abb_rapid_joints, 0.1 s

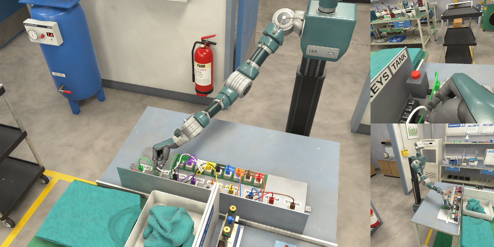R joints 45 24 6 38 -23 -42 104, 726 -544 875, 68 -4 -73, -7 -100 -1, 0, tips 16 37 126, 18 51 126, 6 43 67, -10 41 60, -21 40 54. Torso joints 751. Base. Camera 1560 -55 2003, -68 -28 -68, -34 94 -5
MoveAbsJ [45.2,23.8,6.2,38.1,-23.5,-42.5,103.5], vmax, fine, tool0;
g_MoveTo 0.0;
Set_thumb [15.7,36.6,125.6];
Set_index [17.7,51.5,125.7];
Set_middle [6.2,43.4,67.2];
Set_ring [-9.6,40.6,59.6];
Set_little [-20.8,40.2,54.4];
Set_torso [751.1];
Set_base [0.0,0.0,0.0];

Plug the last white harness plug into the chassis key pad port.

MoveAbsJ [45.8,23.7,5.9,34.6,-24.8,-40.3,105.3], vmax, fine, tool0;
Set_thumb [15.8,50.6,121.6];
Set_index [18.4,41.0,121.8];
Set_middle [6.2,43.3,67.6];
Set_ring [-10.5,41.6,60.1];
Set_little [-20.4,40.2,54.4];
Set_base [0.0,-0.2,0.0];
